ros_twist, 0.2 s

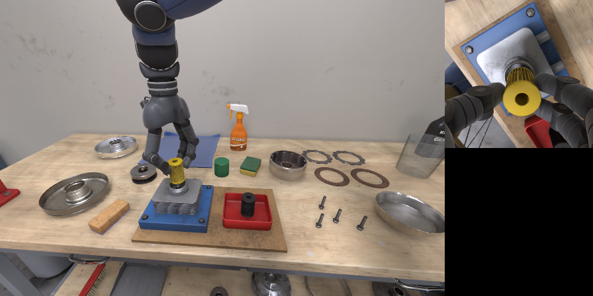R 532 164 174, 0 0 -100, 84 -54 0, 28, tips 0 -25 176, 15 26 178, -15 25 178. Camera 145 6 432, 88 7 -47, 8 -100 0

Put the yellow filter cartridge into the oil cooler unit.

twist: {linear: {x: -0.009, y: 0.002, z: -0.049}, angular: {x: 0.00, y: 0.00, z: 0.00}}
gripper: {position: 0.014}
thumb: {thumb_x: 0.000, thumb_y: 0.000, thumb_z: 0.000}
index: {index_x: 0.000, index_y: 0.000, index_z: 0.000}
middle: {middle_x: 0.000, middle_y: 0.000, middle_z: 0.000}
